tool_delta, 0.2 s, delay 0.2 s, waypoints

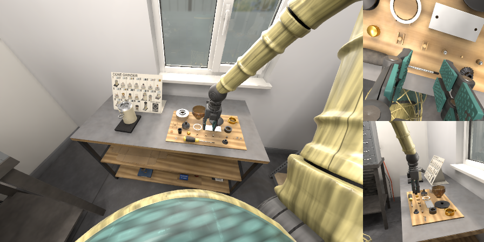R 168 539 506, -1 100 1, 99 2 -14, 44. Camera 665, 0 70 71, 100 0 0

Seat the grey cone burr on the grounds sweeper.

R483594528499500506501
